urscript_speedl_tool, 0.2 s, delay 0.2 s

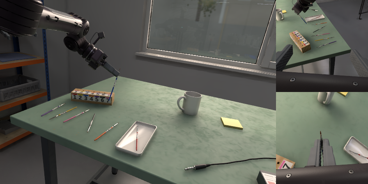R -76 207 784, 81 58 6, 31 -33 -89, 4. L -563 105 961, 73 33 -60, -66 13 -74, 110. Camera 380, 3 34 94, 100 -9 0

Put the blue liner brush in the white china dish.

speedl(in_tool([-0.050, 0.104, 0.087, 0.15, -0.36, -0.56]), a=5) # right
rq_move(255) # right
speedl(in_tool([0.000, 0.000, 0.000, 0.00, 0.00, 0.00]), a=5) # left
rq_move(0) # left
